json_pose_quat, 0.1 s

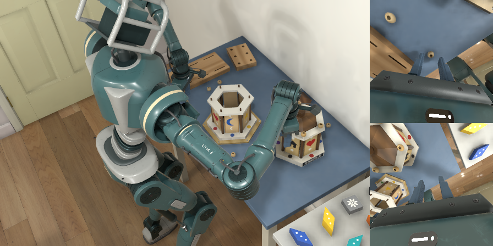R 340 -412 243, 0 0 -100, -42 -91 0, 36. L 282 135 43, 0 0 -100, -84 -54 0, 36. Base. Camera -323 -1111 1413, 28 61 -74, 84 -53 -12
{"right": {"position": [0.340, -0.412, 0.243], "rotation": [0.000, -0.977, 0.214, -0.001], "gripper": 0.036}, "left": {"position": [0.282, 0.135, 0.043], "rotation": [0.001, 0.877, -0.480, -0.002], "gripper": 0.036}, "base": [0.000, 0.000, 0.000]}

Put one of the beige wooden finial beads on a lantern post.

{"right": {"position": [0.340, -0.412, 0.242]}, "left": {"position": [0.282, 0.135, 0.035]}}
